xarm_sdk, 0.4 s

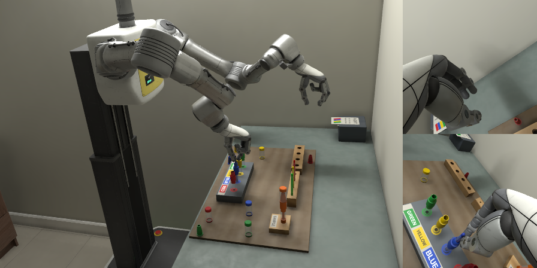R 494 -191 139, -5 -1 -100, 87 50 -4, 0, tips 17 39 135, 18 56 135, 7 47 78, -11 43 69. L 741 60 257, 0 0 -100, -100 0 0, 30, tips 15 -28 134, 26 -73 135, 7 -74 135, -11 -44 71. Camera 770 -1354 793, -29 86 -42, 95 28 -10
right.set_servo_cartesian([494.0, -190.5, 139.1, -177.4, -1.0, 120.0])
right.set_gripper_position(0)
right.move_thumb(16.6, 39.1, 134.7)
right.move_index(18.1, 55.7, 135.0)
right.move_middle(6.9, 46.9, 77.8)
right.move_ring(-10.8, 43.3, 69.3)
left.set_servo_cartesian([741.1, 60.4, 256.8, -179.8, 0.0, -90.0])
left.set_gripper_position(243)
left.move_thumb(14.8, -27.6, 134.5)
left.move_index(26.0, -73.5, 135.3)
left.move_middle(6.8, -73.5, 135.3)
left.move_ring(-10.6, -43.5, 71.3)

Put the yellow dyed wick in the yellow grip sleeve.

right.set_servo_cartesian([495.4, -190.7, 156.7, -177.5, -0.9, 120.0])
right.set_gripper_position(101)
right.move_thumb(15.1, 28.2, 134.1)
right.move_index(16.5, 70.7, 135.4)
right.move_middle(6.9, 46.9, 79.3)
right.move_ring(-10.8, 43.3, 70.3)
left.set_servo_cartesian([740.3, 60.7, 257.3, -179.8, 0.1, -90.0])
left.set_gripper_position(242)
left.move_thumb(14.8, -28.4, 134.5)
left.move_index(26.0, -72.8, 135.3)
left.move_middle(6.8, -72.8, 135.3)
left.move_ring(-10.6, -43.5, 70.7)
